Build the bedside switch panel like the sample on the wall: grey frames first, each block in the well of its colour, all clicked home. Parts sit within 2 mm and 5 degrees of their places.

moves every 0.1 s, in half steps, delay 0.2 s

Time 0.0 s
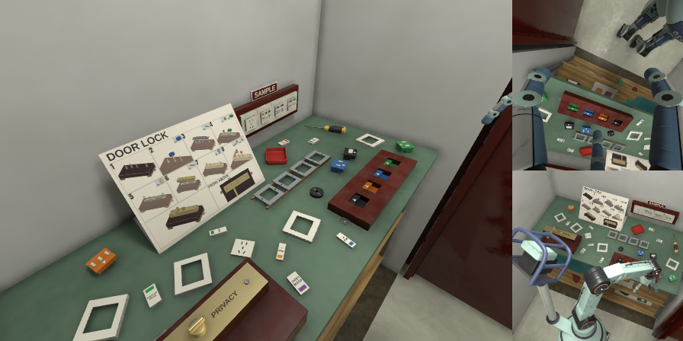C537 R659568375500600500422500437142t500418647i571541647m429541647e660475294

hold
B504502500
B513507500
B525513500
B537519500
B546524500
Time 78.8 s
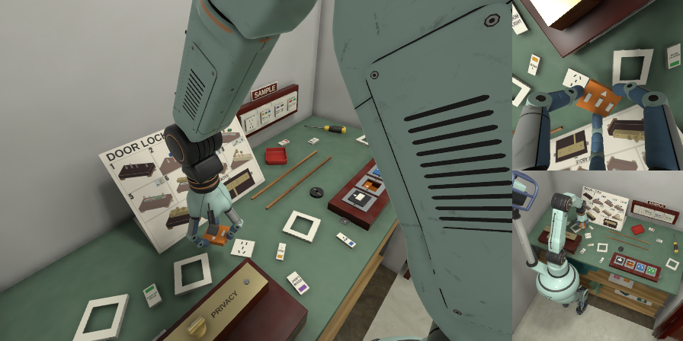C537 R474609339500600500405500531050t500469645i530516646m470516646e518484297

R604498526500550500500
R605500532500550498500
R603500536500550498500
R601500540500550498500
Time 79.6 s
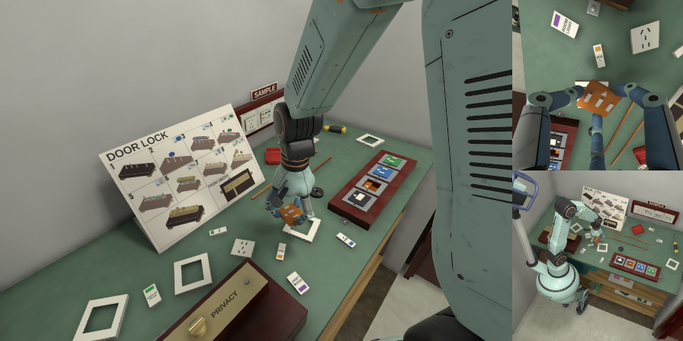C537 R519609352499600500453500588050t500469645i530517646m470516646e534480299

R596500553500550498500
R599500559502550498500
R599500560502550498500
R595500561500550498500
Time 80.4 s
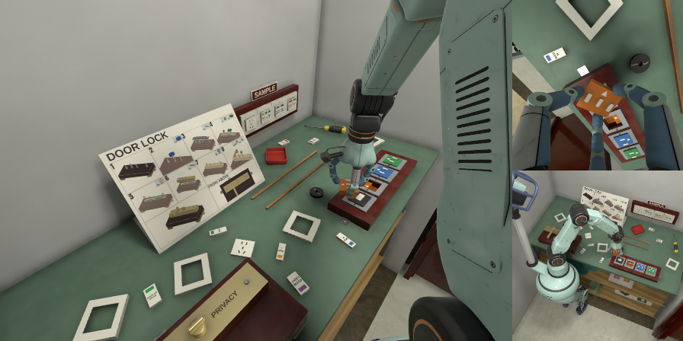C537 R562609376499600499528501596050t500470645i530517646m470517646e550487315

R581520558500548500500
R562534543502538498500
R536544525502526498500
R515536511502514498500
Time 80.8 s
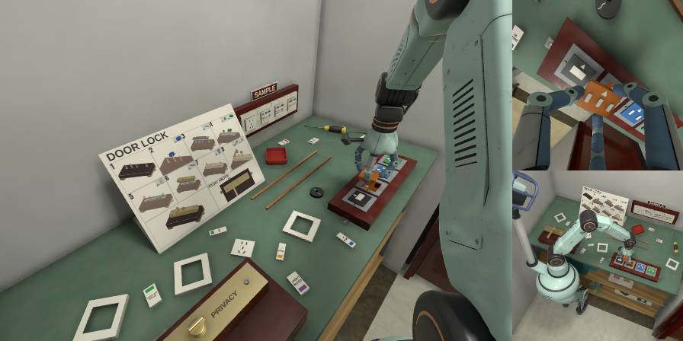C537 R582611389499600499562501579050t500470645i530517646m470517646e560495325

R504522504
hold
R498502498
hold
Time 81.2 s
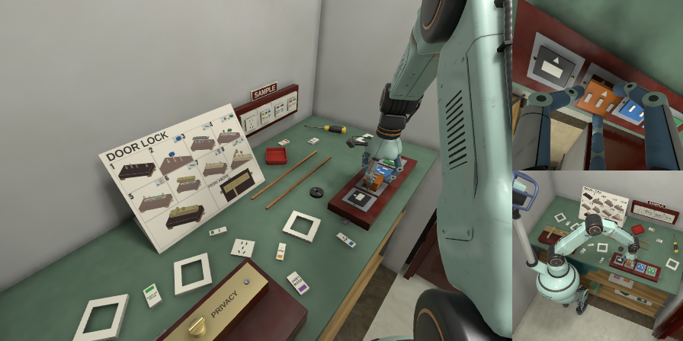C537 R587618393500600500572500570050t500470645i530517646m470517646e563501330

Rt500505499i484495495m516496496
hold
hold
Rm516495495
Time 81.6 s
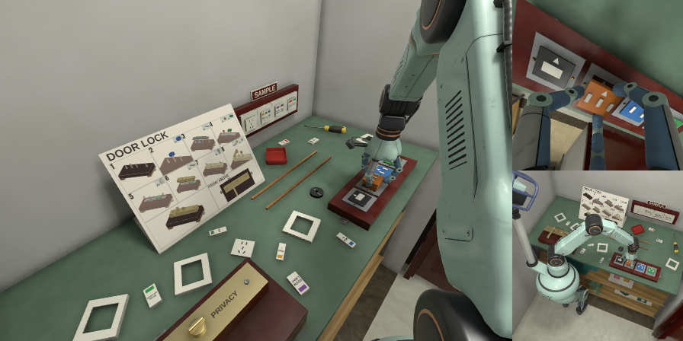C537 R587619393500600500571500570050t500470645i530517646m470517646e563501330

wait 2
R502500502
R502500504
R502500504
R502500502
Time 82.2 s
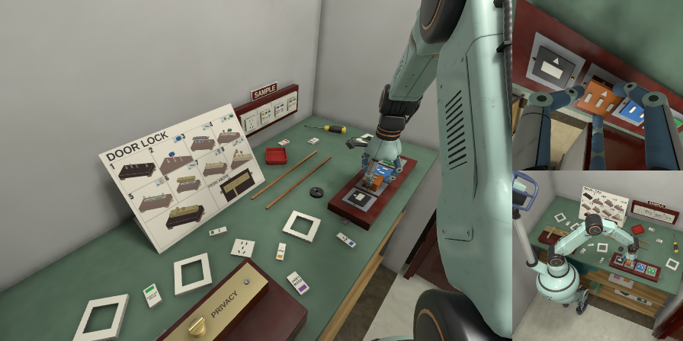C537 R587619393500600500571500570050t500469646i530517646m470518646e563501330

R502506502
R500510500
R500512500
R500512500
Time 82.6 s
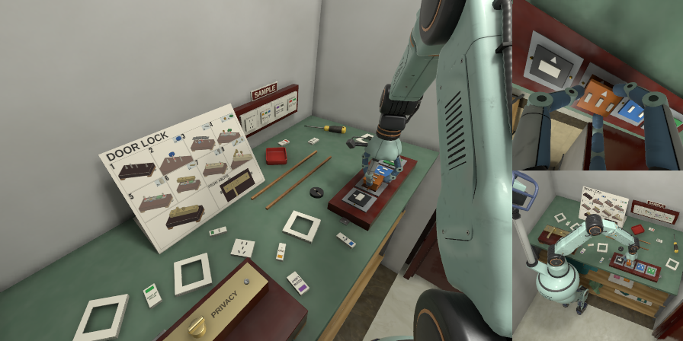C537 R587619393500600500571500570050t500469646i530517646m470518646e563501331

R500512500
R500510500
R500506500i484496495
hold
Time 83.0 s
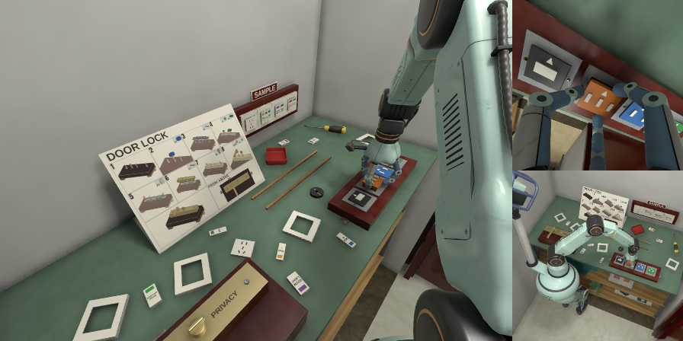C537 R587622393500600500571500570050t500469646i530517646m470518646e563503332

hold
R500502500t500503499i488497497m512496497
Rt500501500i496499499m504499499
R500500500t500499500i501500500m499501500
R500496500t500497500i503501500m497502500
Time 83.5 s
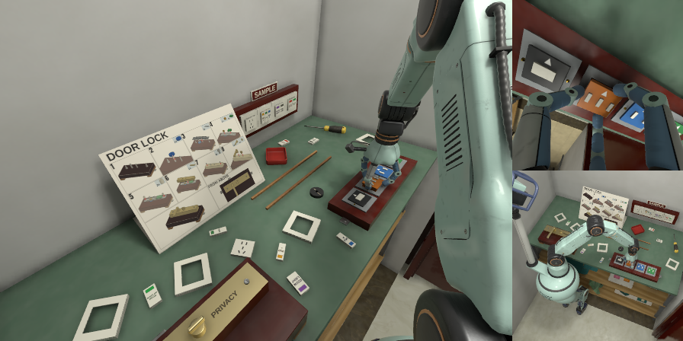C537 R587623393500600500571500570050t500469646i530517646m470518646e564503332

R500490500t500497500i502502500
R500484498
R503484490498500500500t500497500i500501500
R507486481496500498500t500497500
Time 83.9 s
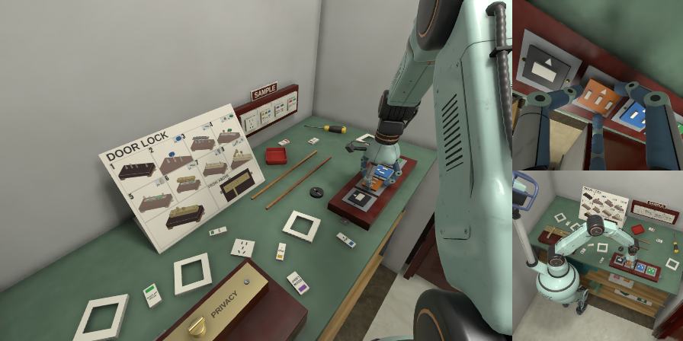C537 R587622394500600500571500570056t500467646i533518646m468519646e563503332

R511494467492500499500t500497500
R513504455488500499500
R509516467492500499500
R505526488496500498500
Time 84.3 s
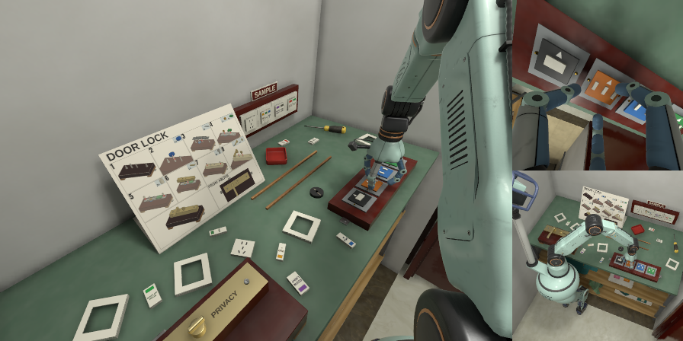C537 R589619389501600497571501570059t500463646i533519646m467519646e564500330

R500526498
R500528498
Ri501500503
hold
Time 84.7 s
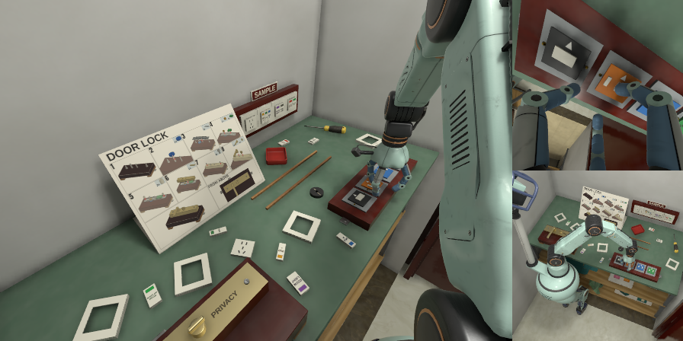C537 R590622385502600495571502570059t500462646i532519644m467519646e564501330

Ri502502505
R500522494i502502506
R500520494i502503506
R500514494i503503506
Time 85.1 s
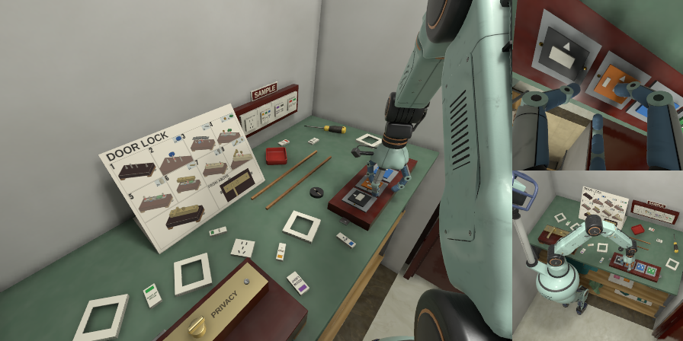C537 R590622386501600496571502570059t500462646i532518643m467519646e564501330

R502504494t500497500i506505505m498501500
R500490496i507505504
R496480496i507505503m498501500
R478480496496492500500i503502500
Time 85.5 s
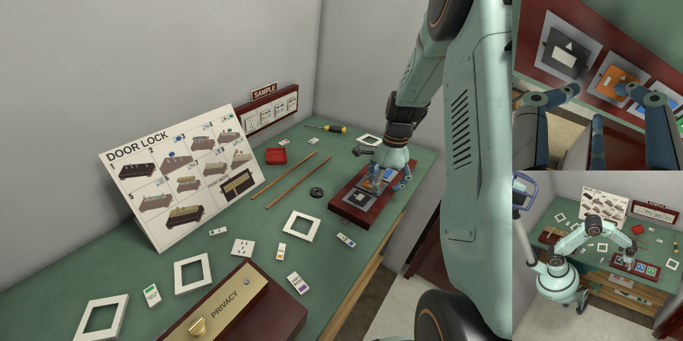C537 R590621385501600496571502570060t500462646i533519647m467520646e564500329

R455490489498484500500i499499497
R422498482498478502500i497498497
R396500478498474502500
R384500473498472502500
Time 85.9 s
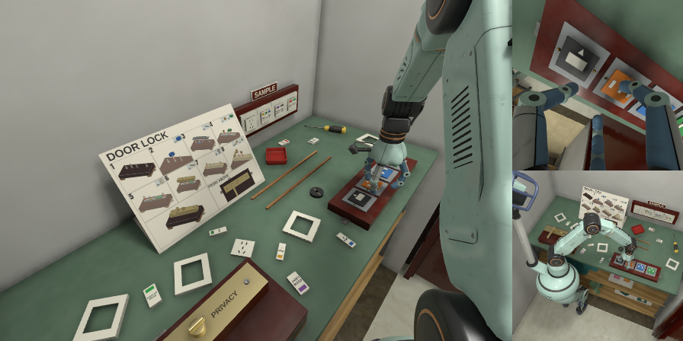C537 R585618384502600494567504574067t500460646i538522649m465520646e561497327

R377500471498470504500
R377500469498470504500
R377500471496470504500
R379500471496472504500
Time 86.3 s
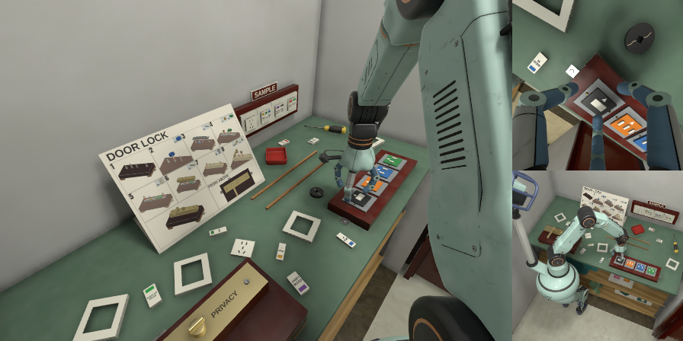C537 R561618378502600493550505586065t500460646i535521647m465521646e549493323

R377500471496470504500
R377500469498470504500
R377500471498472504500
R379500471496472504500
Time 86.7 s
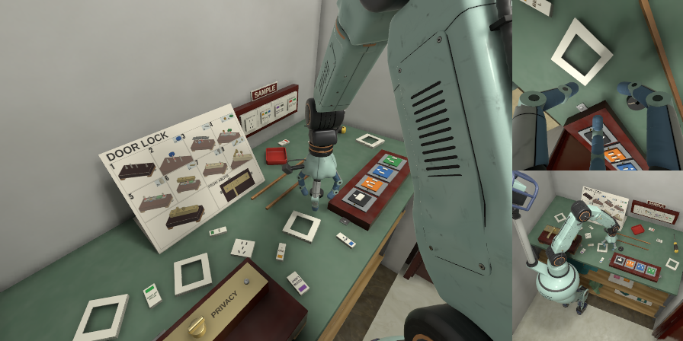C537 R534618371502600491529508595065t500460646i535521647m465521646e537491319

R377500471496470504500
R375500472496470504500
R377500471496472502500
R379502471496472502500
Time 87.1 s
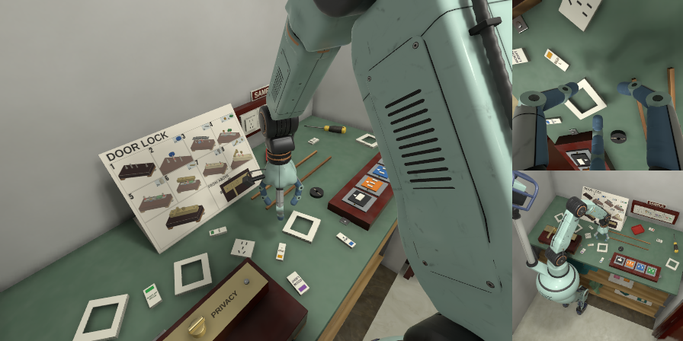C537 R508618365502599490507510599065t500460646i535521647m465521646e526491316

R380502473496470504500
R390510474496472504500
R404522477496474502500
R432540483498480502500
